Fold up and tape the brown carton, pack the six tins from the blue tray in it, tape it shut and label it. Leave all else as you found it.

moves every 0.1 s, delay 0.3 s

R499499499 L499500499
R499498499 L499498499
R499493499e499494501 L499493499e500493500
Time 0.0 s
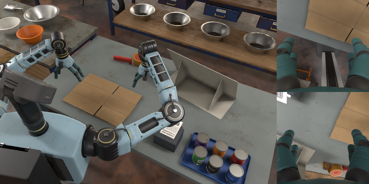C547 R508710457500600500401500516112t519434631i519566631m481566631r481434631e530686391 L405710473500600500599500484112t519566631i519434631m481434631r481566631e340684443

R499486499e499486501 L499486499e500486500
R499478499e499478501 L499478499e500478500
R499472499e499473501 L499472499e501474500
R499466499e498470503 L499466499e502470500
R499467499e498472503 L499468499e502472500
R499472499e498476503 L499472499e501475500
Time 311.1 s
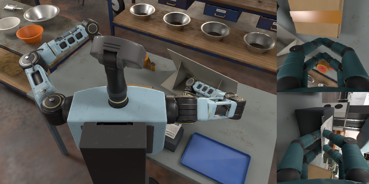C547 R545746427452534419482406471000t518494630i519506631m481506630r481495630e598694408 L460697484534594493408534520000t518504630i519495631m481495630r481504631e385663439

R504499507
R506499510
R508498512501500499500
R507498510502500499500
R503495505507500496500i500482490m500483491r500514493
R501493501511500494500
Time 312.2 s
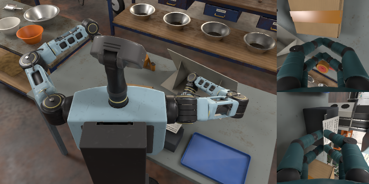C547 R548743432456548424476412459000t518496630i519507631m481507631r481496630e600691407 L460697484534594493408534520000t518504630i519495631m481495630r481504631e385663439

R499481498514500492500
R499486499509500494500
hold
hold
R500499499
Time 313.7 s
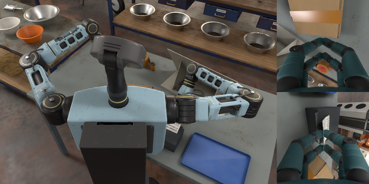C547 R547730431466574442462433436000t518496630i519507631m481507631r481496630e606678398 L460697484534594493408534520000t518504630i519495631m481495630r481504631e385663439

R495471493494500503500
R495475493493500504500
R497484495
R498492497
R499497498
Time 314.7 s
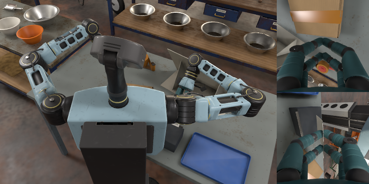C547 R545714427462567437466426442000t518495629i519506631m481507630r481495630e607675398 L460697484534594493408534520000t518504630i519495631m481495630r481504631e385663439

R494498508499508502500
R488497517498515505500 L500499497
R484496524498520507500t501507497r500512494
R482496526497523507500e500498502
R482495526497523507500 L500500497
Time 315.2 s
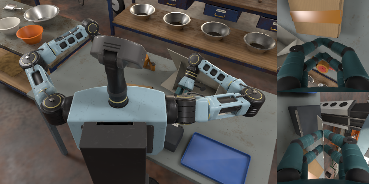C547 R544714429459566437464425445000t518495629i519506631m481507630r481495630e607676398 L460697484534594493408534520000t518504630i519495631m481495630r481504631e385663439

R481496526497524507500
R481496525498523507500 L500499497
R481497526498524507500 L500499497
R481498526498523507500
R482499526497524507500 L500500497
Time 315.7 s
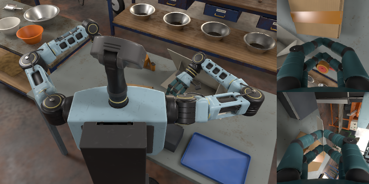C547 R536712441434558452457419462000t519495630i519506631m481507630r481495630e607676399 L460697483534594493408534520000t518504630i519495631m481495630r481504631e384663438

R482500525497524507500 L500500497
R481500525497524507500
R481501525498524507500 L500499497
R481502526498523507500
R481503526498523507500 L501499497
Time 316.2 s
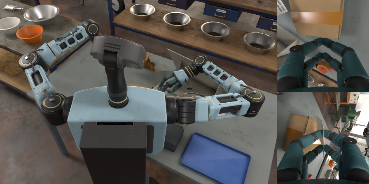C547 R528712453416549475455413481000t519495630i519506631m481507630r481495630e607676398 L460697482534594493408534520000t518504630i519495631m481495630r481504631e384663438

R480503525497523507500
R480503525497524507500
R481503523498523507500 L500500497500499500500
R487502516499517505500
hold
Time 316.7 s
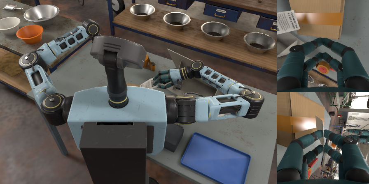C547 R519713465408539503461408499000t519495630i519506631m481507630r481495630e607677397 L461697482534594493408534520000t518504630i519495631m481495630r481504631e384663438

hold
Rt500507498i500482490m500482490r500512495
hold
R497500499 L500501499
R488505501500500499500 L505510498500500498500
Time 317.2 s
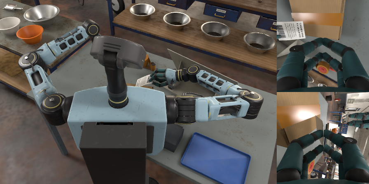C547 R515713471408534519467406507000t519495630i519506631m481507630r481495630e607679397 L461697481534594493408534519000t518504630i519495631m481495630r481504631e384663438

R477511503 L511521496500500497500
R469516505500500498500 L515529495499500496500
R467518506 L516531495499500496500
R466518506500500498500 L516531495499500496500
R468517505500500498500 L516531495500500496500
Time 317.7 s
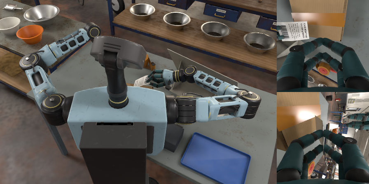C547 R510716471408535519466406507000t519495630i519506631m481506630r481495630e606681399 L463702481535593493409536519000t518504630i519495631m481495630r481504631e384665438

R472517503499500495500e487508524 L516531494499500495500e504514501
R479516502498500491500 L516531494499500495500
R488515500497500487500 L514531495499500496500
R496513500497500484500 L513529496500500497500
R502512499497500483500 L510527497500500498500
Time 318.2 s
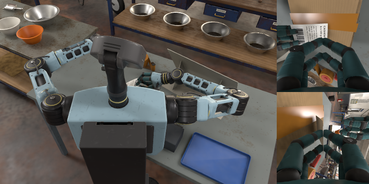C547 R498723474409538518463407508000t519495630i519506631m481506630r481495630e600689409 L470714480540591492411541518000t518504630i519495631m481495630r481504631e386672439

R503511499497500483500 L507525497
R503508498498500488500 L505523497
R501504499499500493500 L503521497
L502517498
L500514499
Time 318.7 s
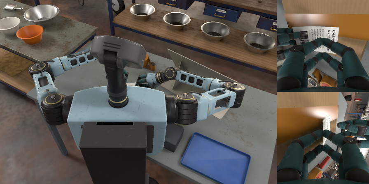C547 R496730474421559516442419512000t519495630i519506631m481506630r481495630e598685416 L476728478544589491413545518000t518504630i519495631m481495630r481504631e388678440

L500511499
L500510499
hold
L499504499
L499504499500500500500r500468476
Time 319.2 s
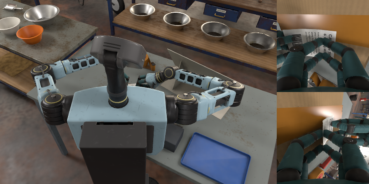C547 R496731474423562516439421512000t519495630i519506631m481506630r481495630e597684418 L477735478544589491413545518000t518504630i519495631m481495630r481504631e389681440

hold
hold
R499498499499500498500t500505498i501486493m501486493r501510496
R497497499499500496500t500502499i500495498m500495498r500503499
R496497499498500491500t500499500i500501500m500501500r500499500
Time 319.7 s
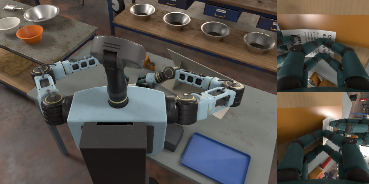C547 R496731474423562516439421512000t519495630i519506631m481506630r481495630e597684418 L477735478545589491413546518000t518504630i519495631m481494631r481504630e389682440

R496499500497500487500t500497500i500503500m500503500r500497500
R496500500496500483500t500495500i500505500m500505500r500495500
R496501500496500481500t500486500i500512500m500512500r500486500
R497501500496500480500t500485500i500510500m500510500r500485500
R498502499496500480500t500487500r500486500
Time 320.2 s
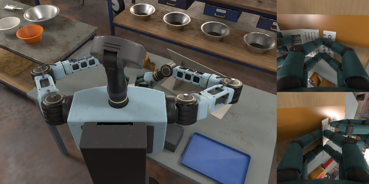C547 R495731474430570514431429514000t518493630i519508631m481508630r481493630e595683421 L477735478545589491413546518000t518504630i519495631m481494631r481504630e389682440

R499502499496500482500t500492500m500503500r500490500e482488522
R501501499497500485500t500496500i500499500m500499500r500496500
R504499499498500490500t500505499i500492498m500493498r500508498
R506499498499500494500t500511498i500486495m500487496r500516496
R508499498t500513496i500483493m500483493r500518494
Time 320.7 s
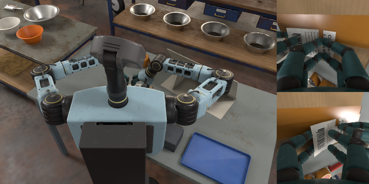C547 R494732474452587509414451517026t518477631i519519631m481519631r481477630e588679430 L477735478545589491413546518000t518504630i519495631m481494631r481504630e389682440

R507500498t500510497i500489495m500488495
R507500498t500495503i500512504m500511504r500491504
R508500498t500491504i500517505m500515505r500487505
R510499497t500490504i500518505m500516505r500486505
R513497497t500496501i500508502m500508502r500487503
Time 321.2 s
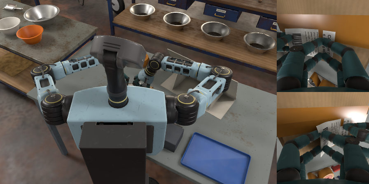C547 R497732474459591508411458518000t518489628i519505626m481507627r481492627e586677432 L477735478545589491413546518000t518504630i519495631m481494631r481504630e389682440

R517495497501501503500t500500499i500501500m500501500r500487502
R520493496501501506500t500502499i500498500r500493501
R524489495502500510500r500502500
R527483493503500512500m500498500r500505499
R533476492503500515500m500499500
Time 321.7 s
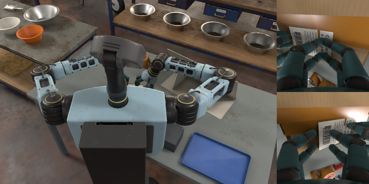C547 R502731473457590509412456518025t518480631i519521631m481521632r481476632e590677429 L477735478545589491413546518000t518504630i519495631m481494631r481504630e389682440

R534472492504500516500
R525478495503500513500
hold
hold
hold
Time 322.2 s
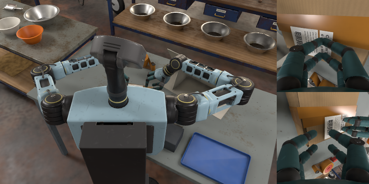C547 R515722470440579513422439516022t518481631i519519631m481519631r481480631e602675413 L477735478545589491413546518000t518504630i519495631m481494631r481504630e389682440

hold
R510494497500500502500 L503502498
R520487494500500504500 L506501498500500501500
R529482493501499505500 L509500497500500502500
R531481492501499505500 L512499496
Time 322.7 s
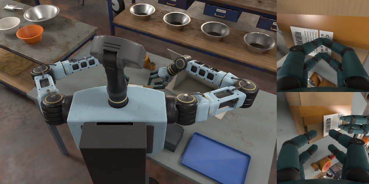C547 R516721470437577513425436515022t518481631i519519631m481519631r481480631e604674408 L477735478545589491413546518000t518504630i519495631m481494631r481504630e389682440

R531482493501500506500 L516499495500500502500e513495508
R530482493501500506500 L519500495501500503500
R529482493501500506500 L522500494501500503500
R528482493501500505500 L523500493501500503500
R519487495 L523500494501500503500
